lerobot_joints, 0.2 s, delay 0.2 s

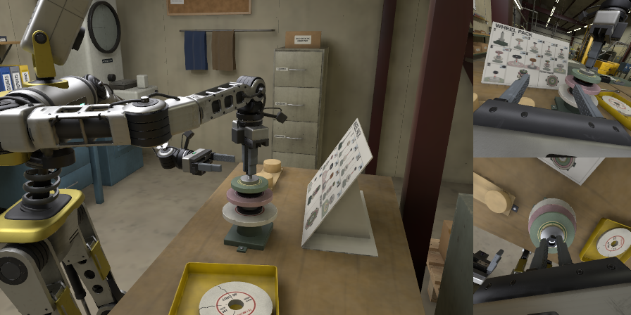R joints 91 5 -82 53 86 -97 -160, 553 -27 202, 0 0 -100, 47 -88 0, 18. L joints 31 57 -70 121 -59 -40 -70, 481 138 158, 91 -41 5, -41 -91 0, 86. Torso joints 461. Base. Camera 530 -949 544, -1 95 -32, 100 1 -1
{"right_j1.pos": 91.3, "right_j2.pos": 4.7, "right_j3.pos": -81.7, "right_j4.pos": 53.1, "right_j5.pos": 86.2, "right_j6.pos": -97.4, "right_j7.pos": -159.7, "right_grip.pos": 16, "left_j1.pos": 30.9, "left_j2.pos": 57.4, "left_j3.pos": -69.7, "left_j4.pos": 121.1, "left_j5.pos": -59.2, "left_j6.pos": -40.3, "left_j7.pos": -69.5, "left_grip.pos": 78, "t1.pos": 460.6, "forward.pos": 0.0, "left.pos": 0.0, "turn_left.pos": 0.0}

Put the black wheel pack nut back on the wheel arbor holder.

{"right_j1.pos": 90.6, "right_j2.pos": 4.8, "right_j3.pos": -81.9, "right_j4.pos": 53.1, "right_j5.pos": 85.8, "right_j6.pos": -96.8, "right_j7.pos": -159.7, "right_grip.pos": 0, "left_j1.pos": 30.9, "left_j2.pos": 57.4, "left_j3.pos": -69.7, "left_j4.pos": 121.1, "left_j5.pos": -59.1, "left_j6.pos": -40.2, "left_j7.pos": -69.6, "left_grip.pos": 78, "t1.pos": 460.6, "forward.pos": -0.1, "left.pos": 0.0, "turn_left.pos": 0.0}
